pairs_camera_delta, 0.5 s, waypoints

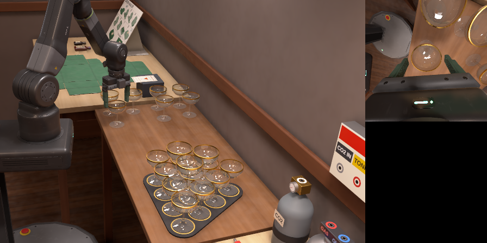R -283 -85 1887, -6 89 45, 74 -26 62, 96. Base. Camera 908, 6 -89 -45

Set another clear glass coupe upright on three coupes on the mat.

position x=-1 y=+15 z=+8 rotation rx=+0.1 ry=+0.0 rz=+0.0 grip=-19 | base forward=+0 left=+0 turn_left=+0.0
